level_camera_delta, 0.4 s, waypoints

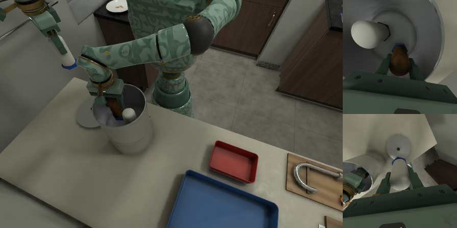R -386 381 509, 0 100 0, -68 -1 73, 45. L -217 542 380, 0 100 0, -99 0 11, 45. Base. Camera 773, 0 85 53, 100 0 0

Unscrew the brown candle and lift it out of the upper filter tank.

R500499500500500500490 L501497499499451500490 B500500500
